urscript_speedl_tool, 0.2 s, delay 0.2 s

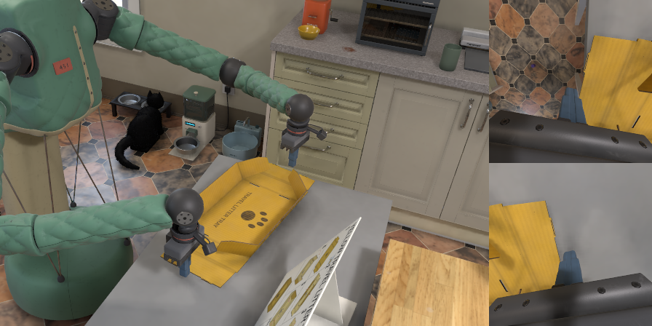R -92 985 941, 0 100 0, -47 -1 -88, 0. L 221 985 1454, 0 100 0, -57 0 -82, 0. Camera 1010, 3 57 82, 100 -6 0

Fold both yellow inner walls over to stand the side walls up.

speedl(in_tool([0.002, -0.004, 0.024, 0.00, 0.00, 0.00]), a=5) # right
rq_move(255) # right
speedl(in_tool([0.005, 0.005, 0.020, 0.00, 0.00, 0.00]), a=5) # left
rq_move(255) # left
